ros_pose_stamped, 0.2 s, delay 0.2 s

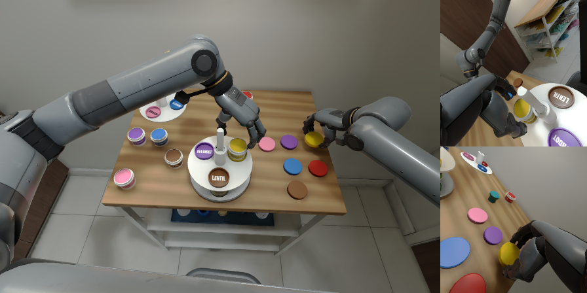R 560 -254 53, 3 -1 -100, 87 49 2, 48, tips 16 15 124, 26 79 125, 6 78 124, -13 41 58. L 468 -7 146, -1 0 -100, 33 94 0, 62, tips 17 -7 123, 27 -86 125, 6 -86 124, -13 -40 67. Base. Head 5 55. Camera 123 5 590, 57 6 -82, 9 -100 0
right_pose: {position: {x: 0.5599, y: -0.2538, z: 0.0529}, orientation: {x: 0.505, y: 0.863, z: 0.001, w: 0.014}}
right_gripper: {position: 0.0475}
right_thumb: {thumb_x: 0.0155, thumb_y: 0.0147, thumb_z: 0.1235}
right_index: {index_x: 0.0265, index_y: 0.0792, index_z: 0.1248}
right_middle: {middle_x: 0.0056, middle_y: 0.0782, middle_z: 0.1242}
right_ring: {ring_x: -0.0134, ring_y: 0.0413, ring_z: 0.0580}
left_pose: {position: {x: 0.4677, y: -0.0071, z: 0.1462}, orientation: {x: -0.169, y: -0.986, z: 0.000, w: 0.004}}
left_gripper: {position: 0.0623}
left_thumb: {thumb_x: 0.0170, thumb_y: -0.0072, thumb_z: 0.1234}
left_index: {index_x: 0.0272, index_y: -0.0864, index_z: 0.1247}
left_middle: {middle_x: 0.0056, middle_y: -0.0858, middle_z: 0.1244}
left_ring: {ring_x: -0.0131, ring_y: -0.0404, ring_z: 0.0666}
base: {forward: 0.0000, left: 0.0000, turn_left: 0.000}
head: {pan: 0.095, tilt: 0.960}

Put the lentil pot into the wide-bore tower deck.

right_pose: {position: {x: 0.5404, y: -0.1885, z: 0.1112}, orientation: {x: 0.484, y: 0.875, z: -0.001, w: 0.012}}
right_gripper: {position: 0.0326}
right_thumb: {thumb_x: 0.0190, thumb_y: 0.0458, thumb_z: 0.1164}
right_index: {index_x: 0.0256, index_y: 0.0621, index_z: 0.1219}
right_middle: {middle_x: 0.0056, middle_y: 0.0640, middle_z: 0.1204}
right_ring: {ring_x: -0.0134, ring_y: 0.0421, ring_z: 0.0563}
left_pose: {position: {x: 0.4852, y: 0.0409, z: 0.1640}, orientation: {x: -0.022, y: -1.000, z: 0.003, w: -0.010}}
left_gripper: {position: 0.0628}
left_thumb: {thumb_x: 0.0170, thumb_y: -0.0067, thumb_z: 0.1234}
left_index: {index_x: 0.0269, index_y: -0.0862, index_z: 0.1247}
left_middle: {middle_x: 0.0056, middle_y: -0.0864, middle_z: 0.1244}
left_ring: {ring_x: -0.0132, ring_y: -0.0404, ring_z: 0.0667}
base: {forward: -0.0001, left: 0.0000, turn_left: 0.000}
head: {pan: 0.092, tilt: 0.959}
